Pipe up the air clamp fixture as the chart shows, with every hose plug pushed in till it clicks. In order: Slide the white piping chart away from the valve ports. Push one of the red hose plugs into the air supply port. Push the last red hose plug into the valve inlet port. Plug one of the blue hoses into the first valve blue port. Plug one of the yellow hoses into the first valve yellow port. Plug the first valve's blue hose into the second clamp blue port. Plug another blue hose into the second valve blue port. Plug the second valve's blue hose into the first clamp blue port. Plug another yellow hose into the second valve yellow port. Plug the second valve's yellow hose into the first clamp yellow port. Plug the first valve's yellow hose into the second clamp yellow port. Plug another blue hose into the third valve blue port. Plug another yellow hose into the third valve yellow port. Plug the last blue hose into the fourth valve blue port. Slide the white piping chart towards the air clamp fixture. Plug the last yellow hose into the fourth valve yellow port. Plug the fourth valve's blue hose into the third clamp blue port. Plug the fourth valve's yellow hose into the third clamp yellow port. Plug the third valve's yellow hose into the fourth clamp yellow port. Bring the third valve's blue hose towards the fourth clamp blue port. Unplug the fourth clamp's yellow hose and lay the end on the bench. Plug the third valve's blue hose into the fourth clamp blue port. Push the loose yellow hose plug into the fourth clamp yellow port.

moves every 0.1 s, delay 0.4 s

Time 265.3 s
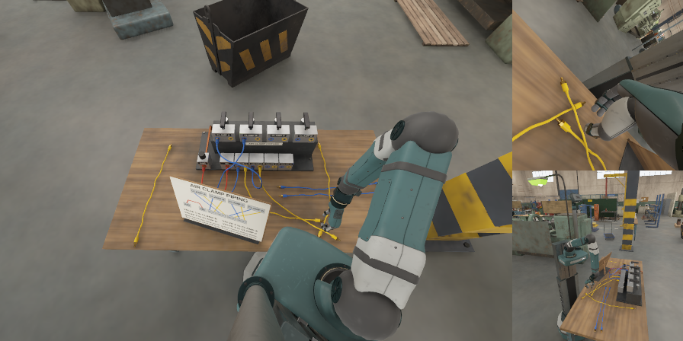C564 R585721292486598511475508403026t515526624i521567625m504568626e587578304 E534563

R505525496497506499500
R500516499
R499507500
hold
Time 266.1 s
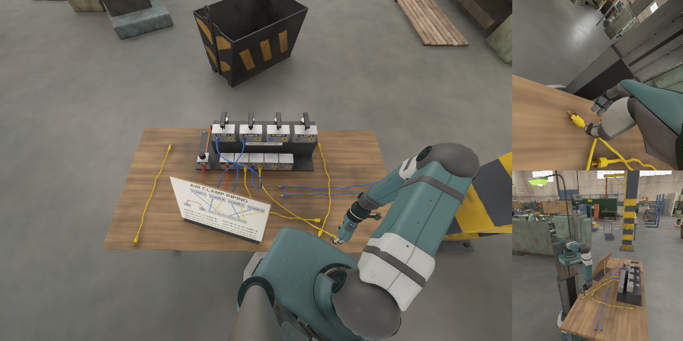C564 R595733284491599504450499413026t515526624i521567625m504568626e604593300 E534563

R500524500
R499521499
R499516500
R500509500
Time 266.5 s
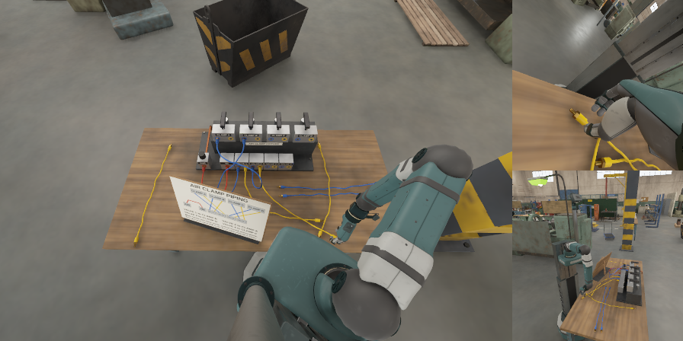C564 R595739284491600504450498413028t515525624i521568625m504568626e604599301 E534563

hold
hold
Rt500504500i500496500m500494499
hold
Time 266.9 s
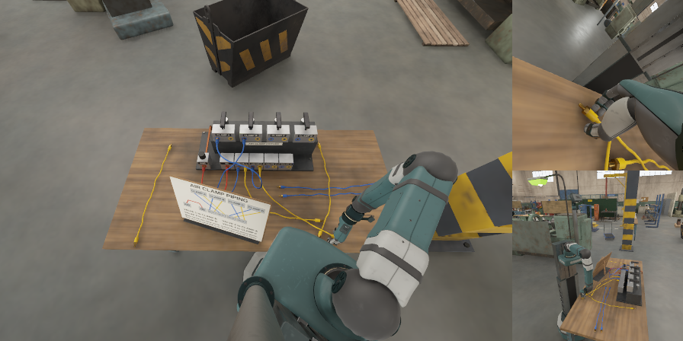C564 R595745284491600504450499413028t515525624i521568625m504569626e605605302 E534563

hold
Rt500504500i500495500m500496500
Rt500504500i500495500m500496500
Rt500504500i500494500
Rt500504500i500493499m500496500
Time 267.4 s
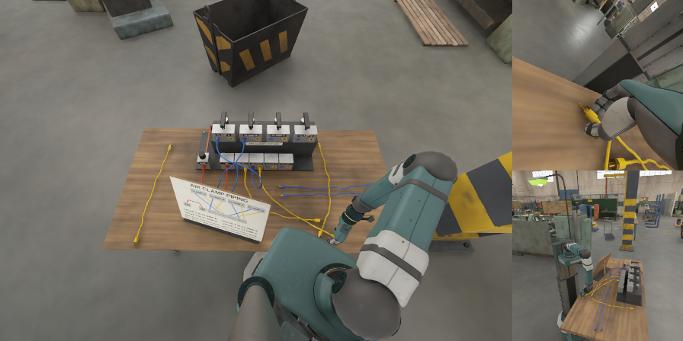C564 R594745284491600503450498413023t515527624i521567625m504564625e605605302 E534563

Rt500504500i500492499m500496500
Rt500504500i499492499m500496500
Rt500499500i500498499m500495500
Rt501508498i499494498m500498499
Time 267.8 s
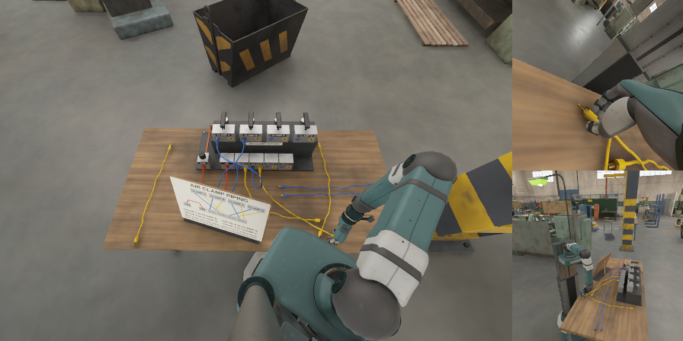C564 R594745284491600503450498413016t515532624i522565626m504559625e605605302 E534563

Rt502518494i499487495m500495497
Rt503525491i499482494m500492496
hold
R501498500501499500500i499484494
